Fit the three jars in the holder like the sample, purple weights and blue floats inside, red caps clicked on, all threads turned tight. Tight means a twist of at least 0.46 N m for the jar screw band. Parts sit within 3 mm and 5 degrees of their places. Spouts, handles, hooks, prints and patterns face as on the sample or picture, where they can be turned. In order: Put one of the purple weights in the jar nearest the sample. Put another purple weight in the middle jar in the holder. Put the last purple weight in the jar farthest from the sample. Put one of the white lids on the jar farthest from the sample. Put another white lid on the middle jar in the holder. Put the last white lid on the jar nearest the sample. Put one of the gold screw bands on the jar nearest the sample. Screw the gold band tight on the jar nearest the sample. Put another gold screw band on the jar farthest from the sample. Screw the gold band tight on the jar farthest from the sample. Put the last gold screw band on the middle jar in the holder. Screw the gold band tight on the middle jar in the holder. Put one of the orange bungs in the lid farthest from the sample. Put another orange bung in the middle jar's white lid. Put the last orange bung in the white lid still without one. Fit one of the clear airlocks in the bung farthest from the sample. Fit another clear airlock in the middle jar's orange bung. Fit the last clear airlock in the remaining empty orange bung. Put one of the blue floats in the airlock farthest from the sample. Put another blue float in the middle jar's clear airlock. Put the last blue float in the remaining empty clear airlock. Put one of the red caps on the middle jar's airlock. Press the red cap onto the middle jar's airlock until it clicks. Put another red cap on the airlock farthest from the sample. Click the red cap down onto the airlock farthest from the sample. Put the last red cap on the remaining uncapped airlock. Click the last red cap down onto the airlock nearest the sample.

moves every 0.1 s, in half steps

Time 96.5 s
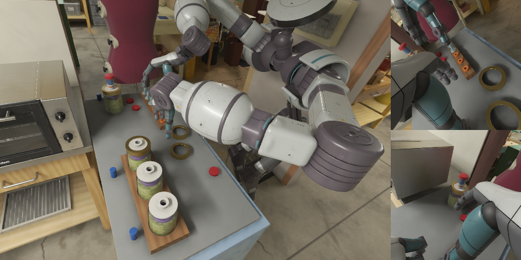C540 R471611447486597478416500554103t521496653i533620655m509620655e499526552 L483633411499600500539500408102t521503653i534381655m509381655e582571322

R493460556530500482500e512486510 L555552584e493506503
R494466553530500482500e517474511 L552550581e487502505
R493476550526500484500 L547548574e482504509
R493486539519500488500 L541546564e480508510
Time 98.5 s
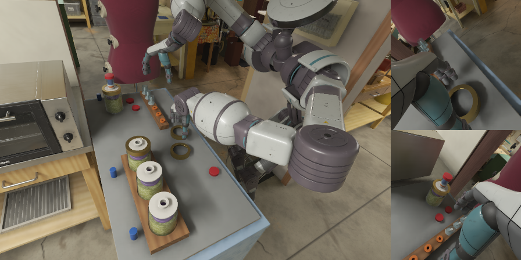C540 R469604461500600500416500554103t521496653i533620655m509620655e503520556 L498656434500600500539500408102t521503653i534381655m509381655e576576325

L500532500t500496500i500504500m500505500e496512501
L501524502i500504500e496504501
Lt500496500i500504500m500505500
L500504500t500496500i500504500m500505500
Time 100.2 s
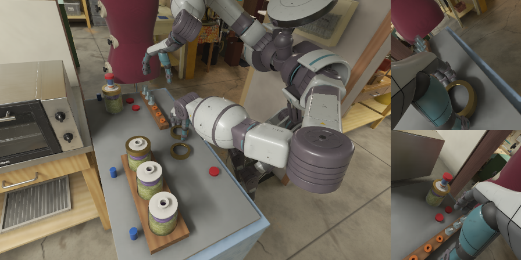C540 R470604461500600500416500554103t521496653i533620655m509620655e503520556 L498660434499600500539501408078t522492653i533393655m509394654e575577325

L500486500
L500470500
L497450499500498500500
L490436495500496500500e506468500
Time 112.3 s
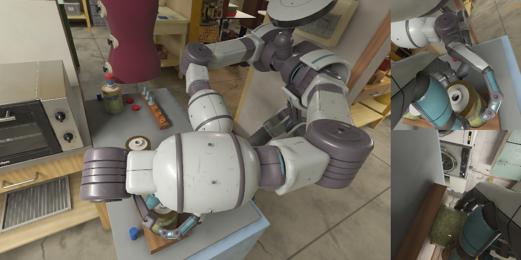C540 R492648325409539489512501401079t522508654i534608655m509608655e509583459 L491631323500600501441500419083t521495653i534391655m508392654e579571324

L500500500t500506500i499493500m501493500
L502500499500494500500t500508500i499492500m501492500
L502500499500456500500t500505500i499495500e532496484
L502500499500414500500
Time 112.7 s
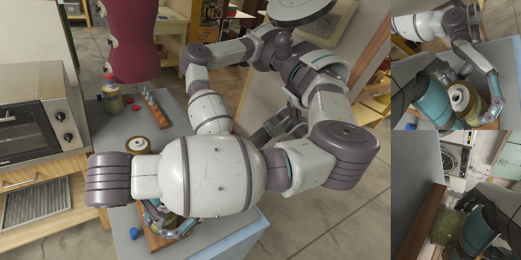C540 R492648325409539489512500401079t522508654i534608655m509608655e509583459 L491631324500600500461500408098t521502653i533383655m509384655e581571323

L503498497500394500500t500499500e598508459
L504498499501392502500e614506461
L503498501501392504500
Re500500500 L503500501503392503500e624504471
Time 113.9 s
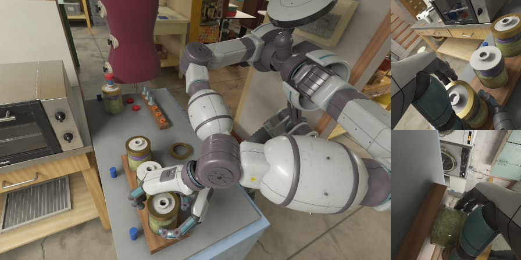C540 R492648325409539489512501401079t522508654i534608655m509608655e509583459 L491631323500600501600500494097t521501653i533383655m509383654e630572311

L500500500499432503500
L501500502498428501500e491504499
L499498503498424501500e476512498
L498498501498420501500e457514499
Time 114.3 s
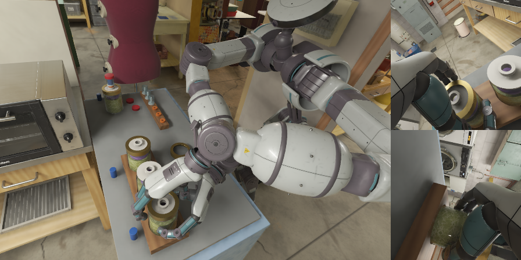C540 R492648325409539489512501401079t522508654i534608655m509608655e509583459 L492631323499600501589500546097t521501653i533383655m509383654e629574311

L500500500499412498500
L500500500497412499500t500498500i500502500m500502500
L498500501496440500500t500495500i500505500m500505500
L498498501497470499500
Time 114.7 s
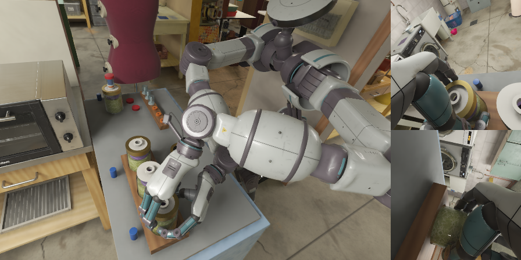C540 R492648325409539489512500401079t522508654i534608655m509608655e509583459 L491631323499600501550500586093t521499653i533385655m509385654e617573312

Lt500495500i500505500m500505500
Lt500496500i500505500m500505500
Lt500496500i500505500m500505500
Lt500496500i500505500m500505500
Lt500494500i500503500m500503500
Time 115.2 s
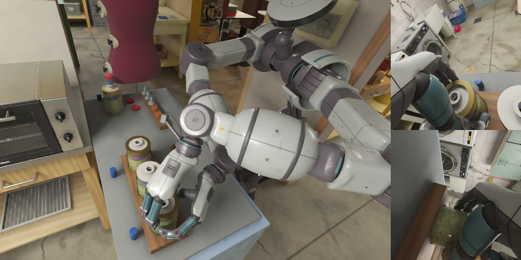C540 R492648325409539489512501401079t522508654i534608655m509608655e509583459 L492631323500600500546500589082t521494653i533392655m509391655e615573312

L500500500500510500500t501481500i500508500m500508499
Rt503530497 L500500500500544500500t502469498i499514500m500514498e541506495
L500500500500578500500t502466496i499516499m500516497
L500500500501588502500t502465496i499518499m500518497
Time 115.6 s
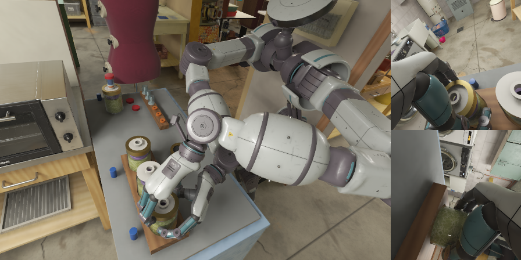C540 R492648325409539489512500401079t522508654i534608655m509608655e509583459 L491631323501600500564500577079t521491653i533393655m509392654e622575312

Re500498500 L500500500501586504500e558510495
L500500500503580501500
L498500501503576501500
L498500501503572501500
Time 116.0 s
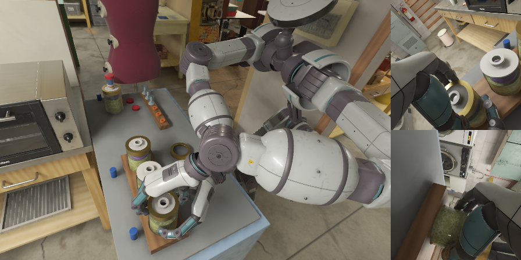C540 R493648325408539489512501401079t522508654i534608655m509608655e509583459 L492631323500600500598500518078t521491654i533393655m509393654e630577311

L500500500501570502500
L500500500501570502500
L498500501503570501500e473498497
L498500501502574499500
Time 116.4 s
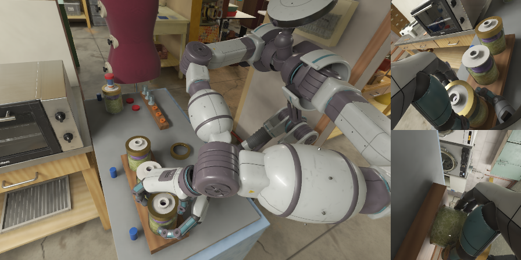C540 R492648325408539489512501401079t522508654i534608655m509608655e509583459 L492631323499600500594500466078t521491654i533393655m509393654e628577311

L498500501500576500500
L498500501500580500500
L500500500502590499500e414496511
L500500500502598499500
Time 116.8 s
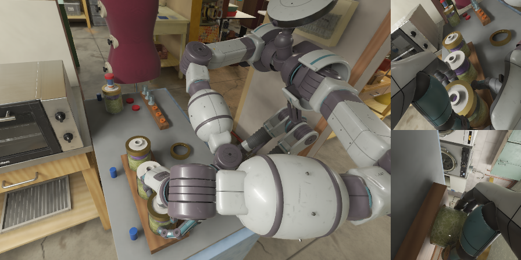C540 R492648325408539489512501401079t522508654i534608655m509608655e509583459 L492631323499600500558500418078t521491654i534393655m509393654e613577312

L498498501500600500500
L498498501499598498500e394494529
L500498500499598498500
L500498500499600498500e401490537
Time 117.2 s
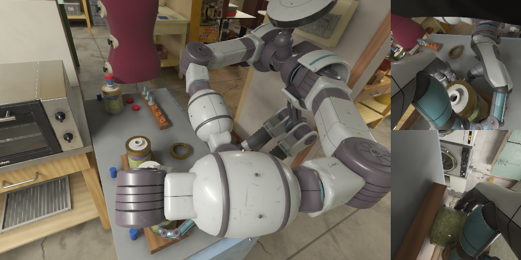C540 R492648325408539489512501401079t522508654i534608655m509608655e509583459 L491631323498600500488500401078t522491654i534393655m509393654e592577318

L500498500499600496500
L500498500499576496500
L500496500499536496500
hold
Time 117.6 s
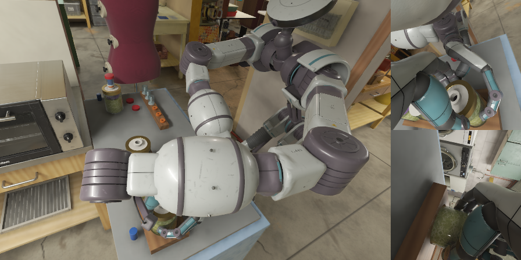C540 R492648325409539489512501401079t522508654i534608654m509607655e509582459 L491631323499600501439500421078t522491654i534393655m509393654e579576323

hold
hold
L500498500499502498500
Lt501474498i499513500m500513499
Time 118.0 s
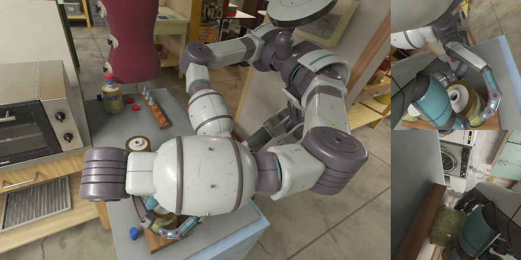C540 R492648325408539489512501401079t522508654i534608654m509607655e509582459 L491631323499600500439500421078t522491654i534393655m509393654e578576323

L500498500500496500500t500491500i500504500m500505500
L500498500500492500500t500501500i500499500m500499500
hold
Lt500501500
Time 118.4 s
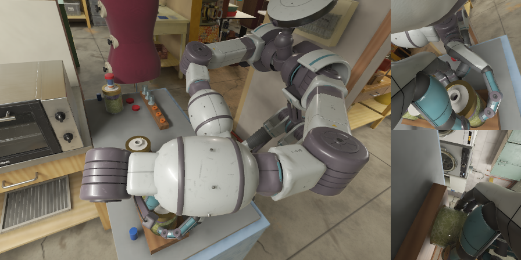C540 R492648325408539489512501401079t522508654i534608654m509607655e509583459 L491631323499600500441500419082t522493654i534391655m509391655e579576323

L500498500i500499500m500500499
Lt501502500i500497500m500498500
Lt500506500i500493500m500493500
L500500500500492500500t500508500i500493500m500492500
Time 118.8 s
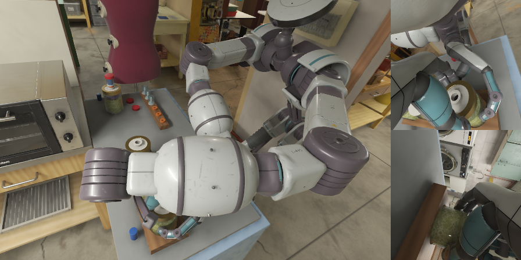C540 R492648325409539489512501401079t522508654i534608654m509608655e509583459 L491631323499600500441500419088t522496654i534388655m509388655e579576323

L500500500500454500500t500505500m500495500e535500485
L502502499500414500500t500502500
L504500499503396501500e597502461
L504500499503392501500
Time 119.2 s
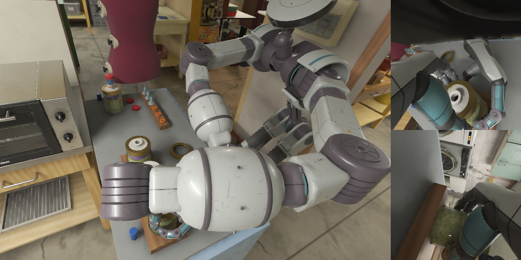C540 R492648325409539489512501401079t522508654i534608654m509608655e509583459 L491631323500600499490500401098t522501654i534383655m509383655e591577318

L502498499501390502500
L501500502501392502500e622500471
L501498502501400504500
L501498502501408504500
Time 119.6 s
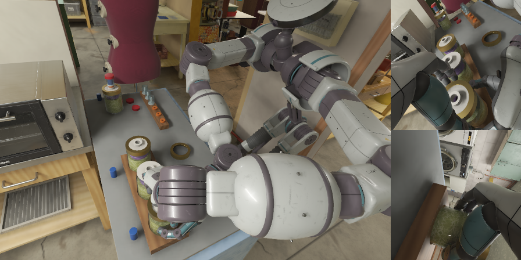C540 R492648325408539489512501401079t522508654i534608654m509608655e509583459 L491631323501600499563499422098t522501654i534383655m509383655e614577312

L501500502501416504500
L501502502501424504500
L501502502501430504500e552498495
L500500500499430503500
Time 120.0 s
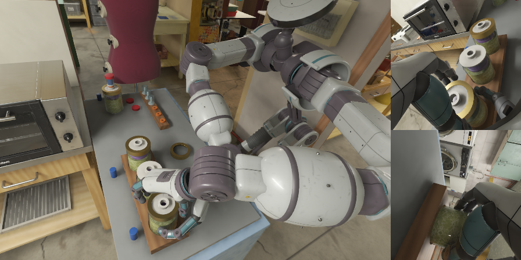C540 R492648325408539489512501401079t522508654i534608654m509608655e509583459 L491631323500600501595500470098t522501654i534383655m509383655e628577311

L500500500499430503500
L501502502499430503500
L500498500498430501500
L498498501498426501500
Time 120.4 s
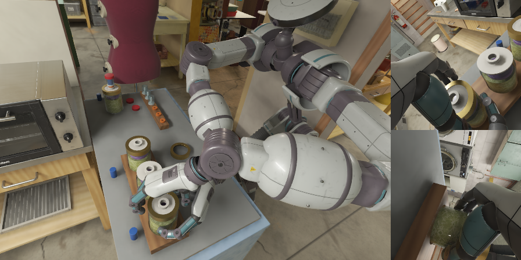C540 R493648325408539489512501401079t522508654i534608654m509608655e509582459 L492631323500600501598500522098t522501654i534383655m509383655e631577311

L498500501498424501500
L499500503498418501500
L499500503497408499500
L498500501497416499500t500499500i500503500m500503500
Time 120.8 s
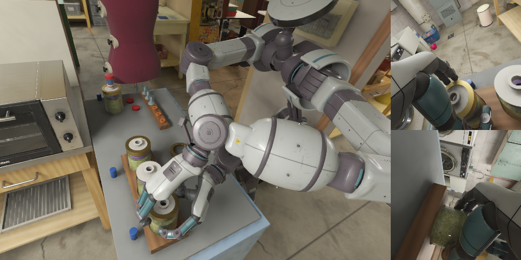C540 R493648325408539489512501401079t522508654i534608654m509608655e509582459 L492631323499600501573500568098t522501654i534383655m509383655e622576311

L498500501497448499500t500496500i500505500m500505500
Re498502501 L500500500497476499500m500505500e472490504
Lt500497500i500505500m500505500
Lt500497500i500505500m500505500
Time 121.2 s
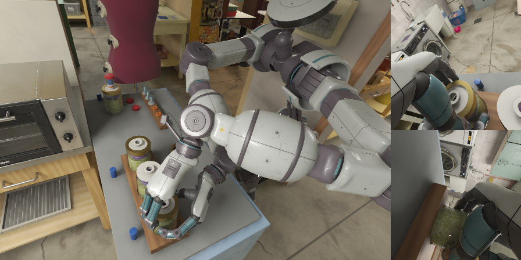C540 R492648325408539489512501401079t522508654i534608654m509608655e509583459 L491631323499600500546500589088t522497654i534388655m509388655e615575312

Lt500497500i500505500m500505500
Lt500497500i500505500m500505500
Lt500497500i499500500m500501500
L501500502500514500500t500499500i500501500m500501500
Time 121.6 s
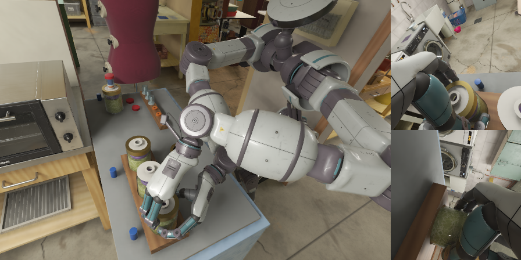C540 R492648325408539489512501401079t522508654i534608654m509608655e509582459 L491631323499600500546500589082t522495654i534392655m509392655e615574312

L501500502500552500500t500486500i499508500m500507499
L500502500500582500500t501473499i499515500m500514498
L502502499500590500500t501467497i499518499m500517497e566512492
L502500499503586501500
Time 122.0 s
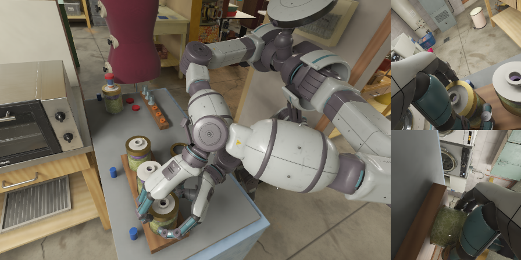C540 R493648325408539489512501401079t522508654i534608654m509608655e509582459 L491631323500600499583500555078t522492654i534393655m509394654e626577311

L500500500503578501500t501467496i499518499m500517497
L500500500503574501500
L500500500503572501500
L500500500503570501500e496498500
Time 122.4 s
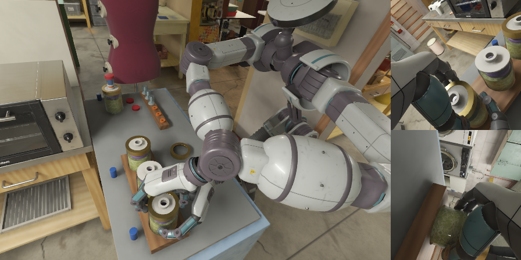C540 R493648325409539489512501401079t522508654i534608654m509608655e509582459 L492631323500600499600500509078t522492653i534394655m509394654e631579311

L500500500503570501500
L498500501502572499500
L498500501502574499500
L500500500502576499500e446500503
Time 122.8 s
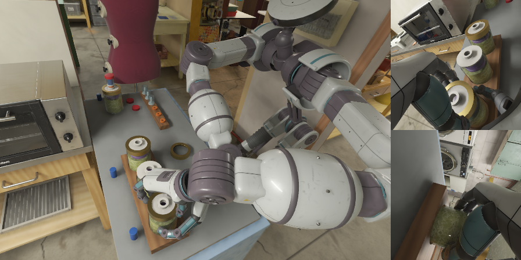C540 R492648325408539489512501401079t522508654i534608654m509608655e509582458 L491631323499600500590501457078t522492653i534394655m509394654e625579311

L500500500500582500500
L500498500500592500500
L498498501501598497500e394496519
L497498499501600497500
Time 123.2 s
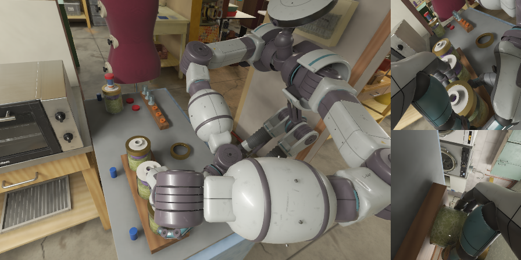C540 R492648325408539489512501401079t522508654i534608654m509608655e509582459 L492632323498600500547501412078t522492653i534393655m509394654e607579313

L497498499499600498500
L500498500499598498500e393494534
L500498500499598496500
L497498499497598497500e414486539
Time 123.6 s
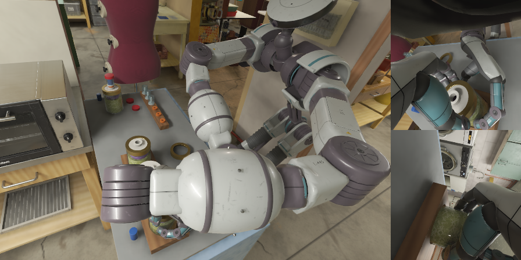C540 R492648325408539490511501401079t522509653i534608654m509608655e509583458 L491632323498600501466501406078t524492654i534393655m508394654e586578320

Rt501530497 L499498498499570496500
L500498500499532496500t495468496
hold
L503496497t492468496
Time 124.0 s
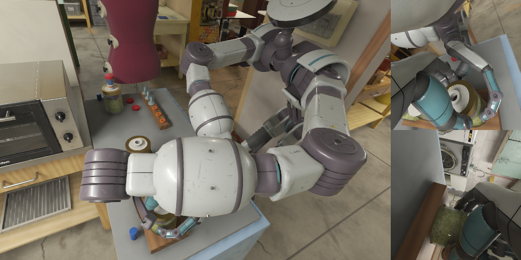C540 R492648325408539491510501401079t523509653i533609655m509608655e509582458 L491632324499600501440500420078t527492654i533393655m508395654e579577323

hold
hold
Rt500526498i499484500m500486498 Lt491468496i500519499
Rt500512500i499493500m500493499
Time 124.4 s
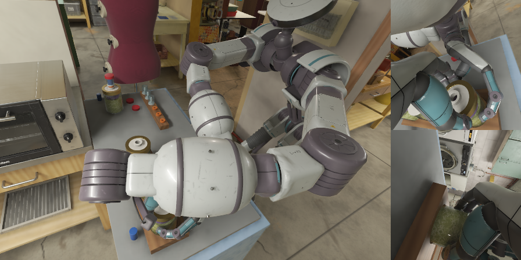C540 R492648325408539491510501400079t523509653i533609655m509608655e509583458 L491632323499600501440500420077t526492654i533393655m508394654e579577323

R503500501t500499500i500500499m500499500
Ri500501500m500501500 Lt491468496
Rt500499500
Rt500499500i500500501m500500499
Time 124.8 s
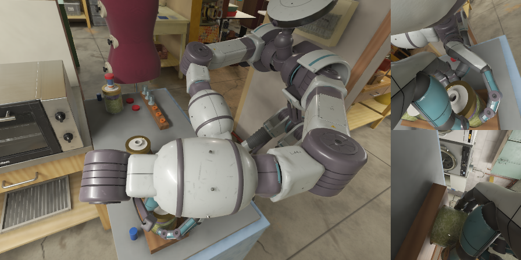C540 R493648325408539490511501401083t523507653i533611655m508611655e509583458 L492632323500600501440501420078t520492653i535394655m509393654e579577323

R503498501t500498500i500501500m500501500 Lt497471497i498516499m501516497
R507496502t500494500i500505500m500505500 L499498503500492500500t501487500i499507500m500507499
R518492502t499489500i500508500m501509500e499502503 L501498502500480500500t503500500i500499500m499500500
R531486503i500508500e500504500 L502498499500480500500t503500500i500499500m499500500
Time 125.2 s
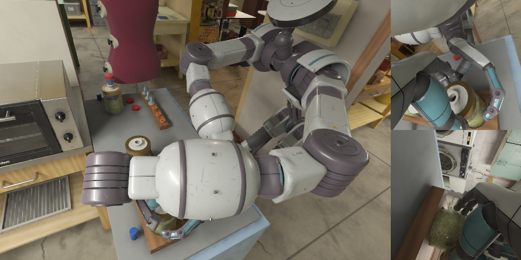C540 R495646325409539489512500401098t522499653i533617655m509617655e509582459 L491632323500600501446501416081t519493653i535392655m509392655e580577323

R540484504t499495500i500504500e501504497 Lt502500500i500499500m499500500
R547480506e501506497 L500498500t502500500i500499500m500499500
R552478506e504504494 Lt501501500i500498500m500498500
R547478506e507498491 Lt501505500i499494500m500494500
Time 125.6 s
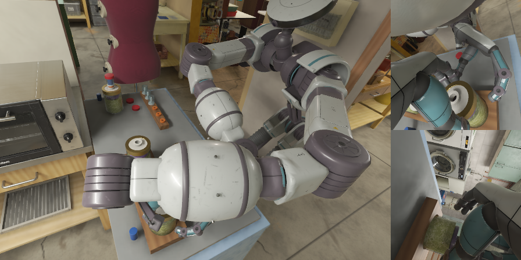C540 R504643326409539489512500401103t521496653i533620655m509619655e509583458 L491632323500600501448501414083t521495653i535391655m508391655e580578322

R541482506e503502497 Lt501509500i499491500m500492500
R530488517501504497500e496516506 L500486500i499492500m500492500
R522488530502506493500e489530515 L499468503
R520484548500508489500e478536532 L500452517498492501500t500501500
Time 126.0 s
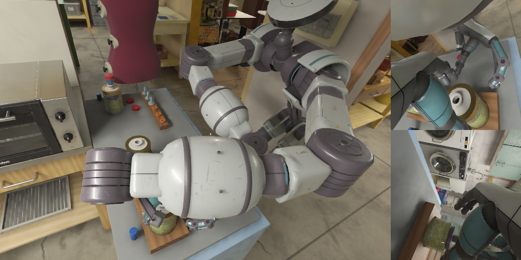C540 R512639331410542492510501400103t521496653i533620655m509619655e508586460 L491627324500600501449501414101t521504653i534382655m509382655e580576322

R525480566501512485500e474526538 L505452537498480501500
R528474579502514482500e474508538 L509460552500472500500
R531470589501516480500e472484540 L510476560502468499500
R529470594500518477500e473476542 L507490564502466499500
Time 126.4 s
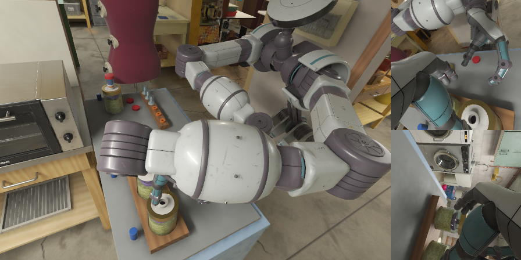C540 R519634349416555500500500400103t521496653i533620655m509619655e502588469 L493620335500600500468500405101t521503653i534381655m509381655e587574320

R521470597500520477500e474486544 L508498566503464501500
R513470598499520475500e470484552 L508506566503464501500
R510470599499520475500e470460556 L508514567503466501500
R501466600498520473500e468450568 L508520567503466501500
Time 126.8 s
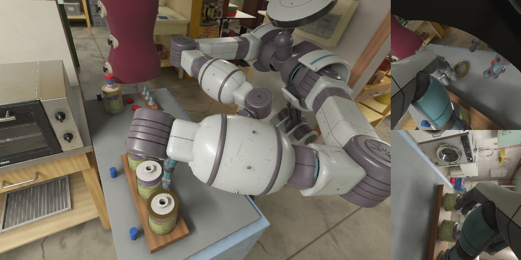C540 R522629368427568508488499401103t521496653i533620655m509619655e495583480 L494621348500600500491500400101t521503653i534381655m509381655e596575316

R496466602498522473500e470444573 L508524567503464501500
R488466603496522472500e470466584 L508530567502464499500
R480464600494522472500e472492590 L508532567503464501500
R469468599494522472500e473510598 L508536566503464501500
